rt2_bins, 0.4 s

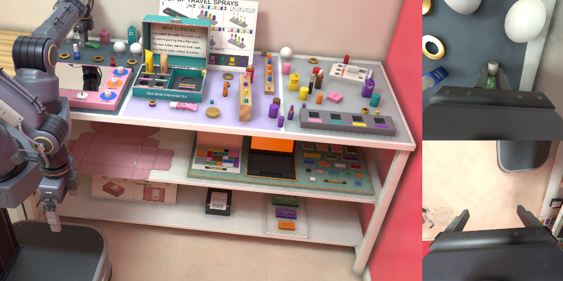R 310 -309 928, 0 0 -100, 0 100 0, 110. L -12 840 796, -7 0 -100, 11 99 -1, 21. Base. Camera 693 -1064 1749, -4 79 -61, 100 8 5

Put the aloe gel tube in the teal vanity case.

0 128 128 128 128 128 128 0 130 126 139 128 128 128 214 128 128 128
